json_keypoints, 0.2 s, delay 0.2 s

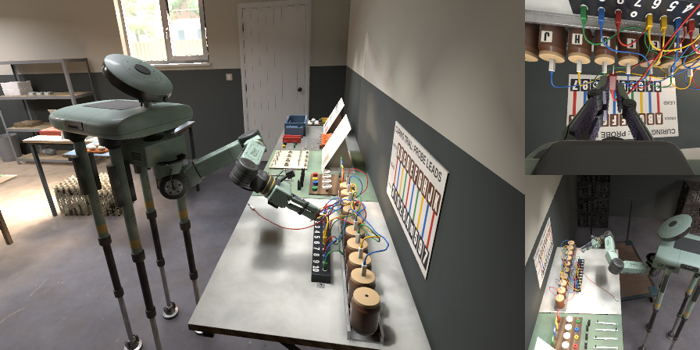R 823 19 1032, 75 39 -53, -47 88 0, 10. Base. Camera 1137 -781 1501, -49 79 -38, 86 51 -3
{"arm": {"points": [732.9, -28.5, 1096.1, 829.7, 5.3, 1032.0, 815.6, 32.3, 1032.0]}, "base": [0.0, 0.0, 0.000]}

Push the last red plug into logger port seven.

{"arm": {"points": [731.0, 18.2, 1006.4, 840.3, 58.1, 975.4, 831.9, 76.3, 975.4]}, "base": [-0.1, 0.0, 0.000]}
